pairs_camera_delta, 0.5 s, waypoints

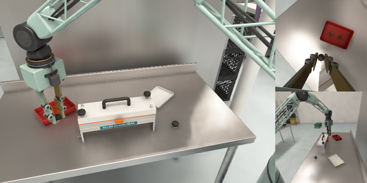R -332 97 838, -2 82 57, 55 -47 69, 30. Base. Camera 1505, 1 -82 -57

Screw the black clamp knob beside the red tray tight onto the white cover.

position x=+35 y=-53 z=-31 rotation rx=+0.7 ry=-34.4 rz=-24.4 grip=-29 | base forward=+0 left=+0 turn_left=+0.0
